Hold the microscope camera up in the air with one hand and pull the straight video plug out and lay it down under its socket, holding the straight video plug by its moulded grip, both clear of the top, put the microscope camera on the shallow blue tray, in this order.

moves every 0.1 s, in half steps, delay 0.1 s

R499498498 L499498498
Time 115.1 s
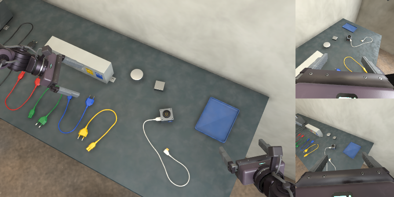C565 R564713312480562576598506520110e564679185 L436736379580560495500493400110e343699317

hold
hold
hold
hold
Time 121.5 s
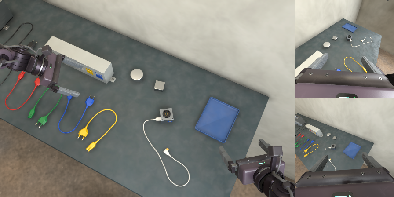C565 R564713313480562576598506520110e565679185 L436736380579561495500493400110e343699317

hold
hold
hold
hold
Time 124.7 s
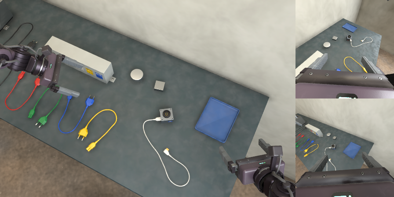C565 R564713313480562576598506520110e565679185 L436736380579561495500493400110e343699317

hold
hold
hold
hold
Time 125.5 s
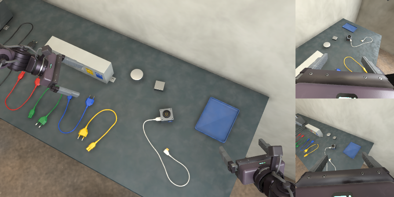C565 R564713313480562576598506520110e565679185 L436736380579561495500493400110e343699317

hold
hold
hold
hold
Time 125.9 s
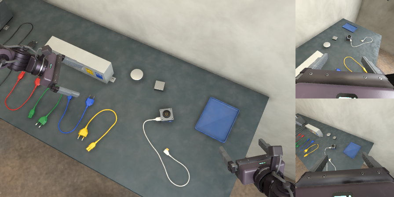C565 R564713313480562576598506520110e565679185 L436736380579561495500493400110e343699317

hold
hold
hold
hold
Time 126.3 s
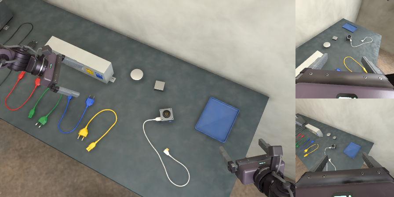C565 R564713313480562576598506520110e565679185 L436736380579561495500493400110e343699317

hold
hold
hold
hold
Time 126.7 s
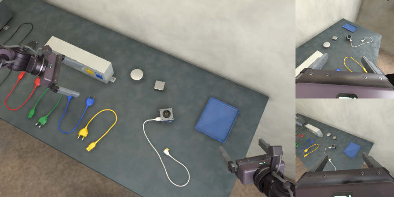C565 R564713313480562576598506520110e565679185 L436736380579561495500493400110e343699317

hold
hold
hold
hold
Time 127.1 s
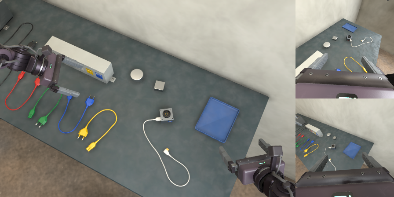C565 R564713313480562576598506520110e565679185 L436736380579561495500493400110e343699317

hold
hold
hold
hold
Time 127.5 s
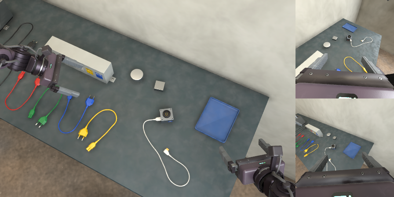C565 R564713313480562576598506520110e565679185 L436736380579561495500493400110e343699317

hold
hold
hold
hold
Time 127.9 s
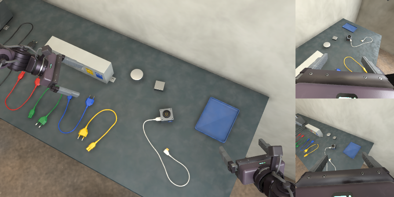C565 R564713313480562576598506520110e565679185 L436736380579561495500493400110e343699317

hold
hold
hold
hold
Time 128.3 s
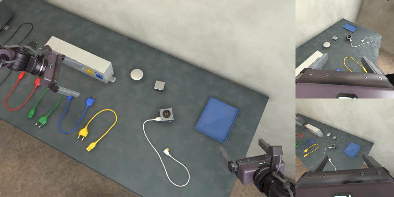C565 R564713313480562576598506520110e565679185 L436736380579561495500493400110e343699317

hold
hold
hold
hold
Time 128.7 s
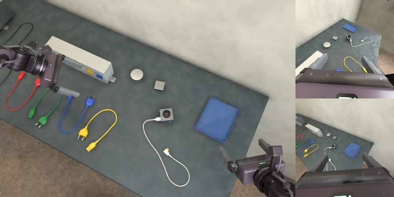C565 R564713313480562576598506520110e565679185 L436736380579561495500493400110e343699317

hold
hold
hold
hold
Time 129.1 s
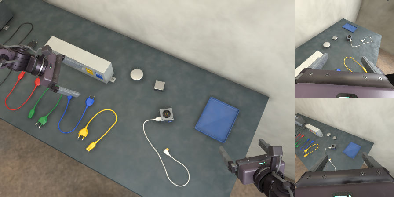C565 R564713313480562576598506520110e565679185 L436736380579561495500493400110e343699317

hold
hold
hold
hold
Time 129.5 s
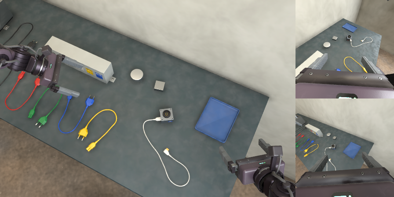C565 R564713313480562576598506520110e565679185 L436736380579561495500493400110e343699317

hold
hold
hold
hold
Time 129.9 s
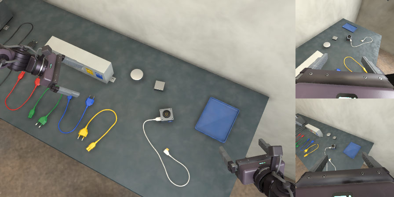C565 R564713313480562576598506520110e565679185 L436736380579561495500493400110e343699317

hold
hold
hold
hold
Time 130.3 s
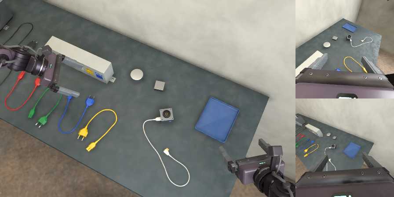C565 R564713313480562576598506520110e565679185 L436736380579561495500493400110e343699317

hold
hold
hold
hold
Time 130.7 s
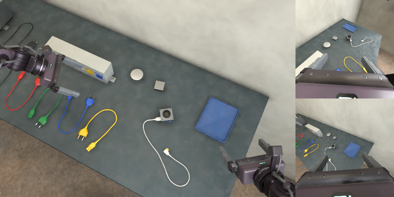C565 R564713313480562576598506520110e565679185 L436736380579561495500493400110e343699317

hold
hold
hold
hold
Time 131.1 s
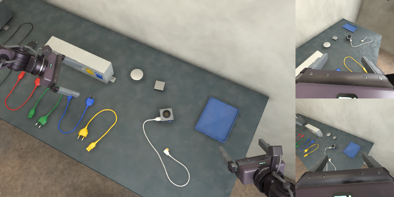C565 R564713313480562576598506520110e565679185 L436736380579561495500493400110e343699317

hold
hold
hold
hold
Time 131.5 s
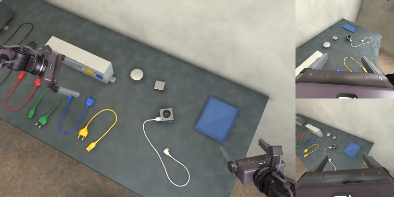C565 R564713313480562576598506520110e565679185 L436736380579561495500493400110e343699317

hold
hold
hold
hold
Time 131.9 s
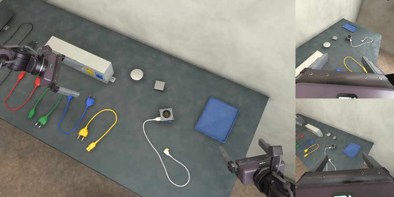C565 R564713313480562576598506520110e565679185 L436736380579561495500493400110e343699317

hold
hold
hold
hold
